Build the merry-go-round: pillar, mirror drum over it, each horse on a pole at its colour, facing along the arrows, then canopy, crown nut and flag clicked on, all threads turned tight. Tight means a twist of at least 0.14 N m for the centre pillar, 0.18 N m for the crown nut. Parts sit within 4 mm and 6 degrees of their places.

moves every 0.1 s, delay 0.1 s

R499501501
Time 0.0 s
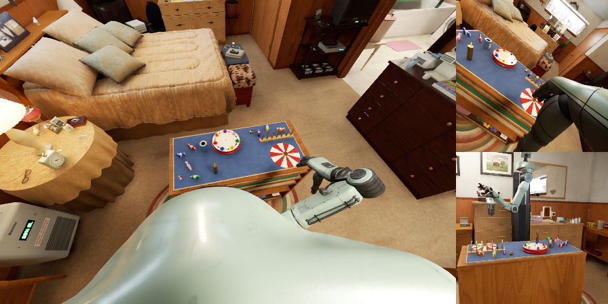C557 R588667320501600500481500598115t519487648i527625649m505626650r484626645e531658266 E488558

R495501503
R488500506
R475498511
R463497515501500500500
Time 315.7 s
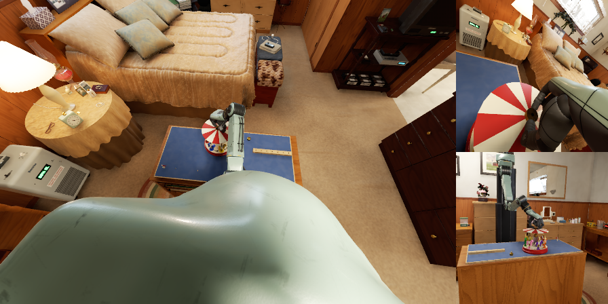C562 R482695398499600500430499571014t522531629i524574631m508554576r487552567e505653299 E521562

hold
R501502502
hold
R501502502499500500500
R500502502
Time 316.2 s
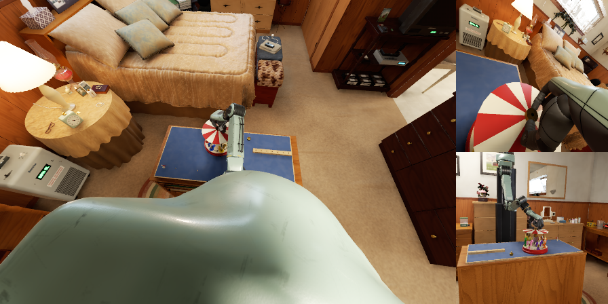C562 R482696399499600500430499571014t522531629i524574631m508554576r487552567e505653299 E521562

hold
hold
hold
R501507501
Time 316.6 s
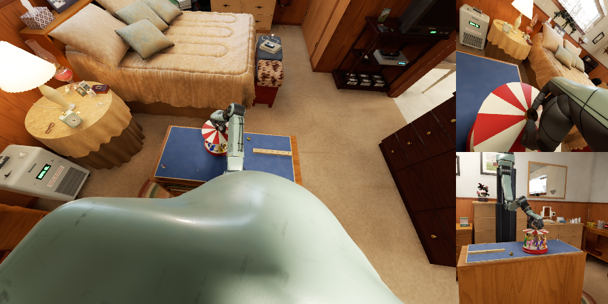C562 R482696399499600499430500571014t522531629i524574631m508554576r487552567e505653299 E521562

R501512501
R500514502
R500513502
R500511502
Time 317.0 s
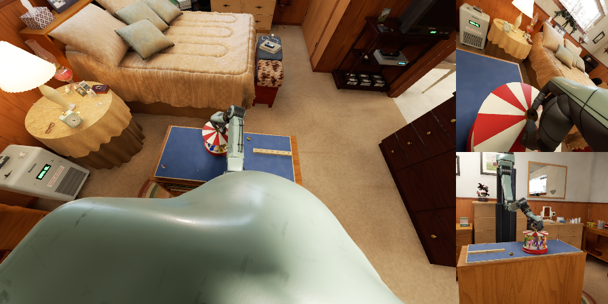C562 R482700399499600499430500571014t522531629i524574631m508554576r487552567e505653299 E521562

R500509501t500502499i501495498
Rt500501499i500498499
Rt500499500i500501500
R501502502
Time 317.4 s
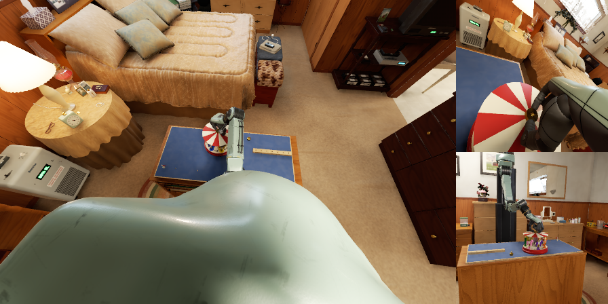C562 R482703398499600499430500571014t522531629i524575631m508554576r487552567e505653298 E521562

Rt500499500
Rt500499500i500501500
Rt500496500i500503499
Rt500493500i499509499m500499504r500499504
Ri499510500m500498508r500498506
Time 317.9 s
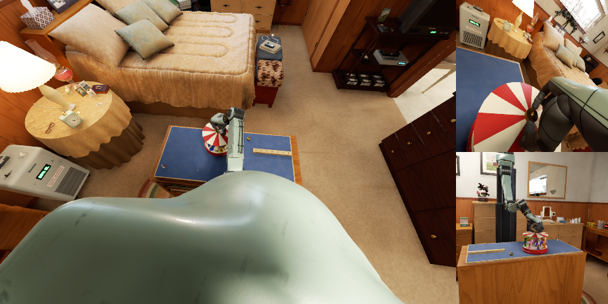C562 R482703399499600499430500571019t522527629i523578630m508554576r487552567e505653298 E521562

Rt500498499i499507500m500498509r500499506
Rt500501499m500500508r500499507
Rt500503500m500501505r500499506
Rm500501503r500499505
